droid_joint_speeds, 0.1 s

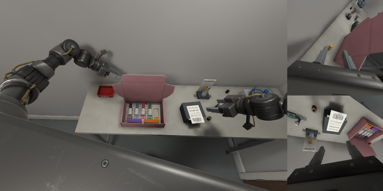R joints 75 58 -100 119 -37 -19 87, 497 -242 233, 36 44 -82, -77 64 0, 70. L joints 47 44 -44 64 -70 16 44, 585 307 193, 19 -74 -64, -80 -50 33, 47. Torso joints 911. Base. Head 15 58. Camera 119 18 793, 52 14 -84, 26 -97 0

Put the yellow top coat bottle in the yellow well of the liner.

[0.00, -0.01, 0.00, -0.02, 0.00, 0.01, 0.00, 0.36, -0.19, -0.16, -0.23, 0.15, 0.49, -0.41, -0.61, 0.58, 0.001, 0.000, 0.000, 0.00, 0.00, 0.00]
